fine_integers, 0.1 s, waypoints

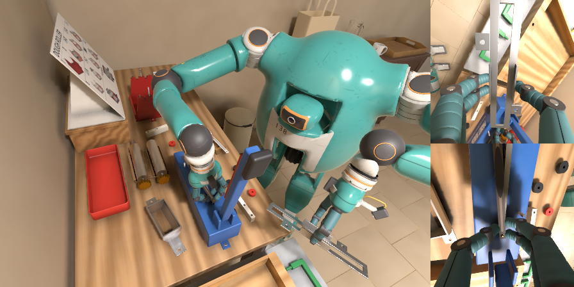R 431 -114 91, -17 11 -98, -90 39 20, 7, tips 0 -12 145, 12 12 146, -12 12 146. L 397 164 157, 40 -8 -91, 92 0 40, 39, tips 0 28 145, 12 -27 146, -12 -27 147. Base. Camera 766 90 654, -63 -39 -67, -58 81 7
43121,-11423,9057,16647,-25494,-2916,693,0,-1241,14477,1152,1159,14647,-1151,1165,14600,39696,16357,15691,19754,19496,3323,3858,0,2826,14515,1152,-2741,14617,-1152,-2744,14667,0,0,0

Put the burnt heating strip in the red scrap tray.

43111,-11423,9405,16659,-25388,-3005,0,0,-39,13946,1152,84,14235,-1152,227,14226,39650,16315,15771,19753,19492,3328,2389,0,1146,14023,1152,-1482,14336,-1151,-1369,14273,-17,15,-4
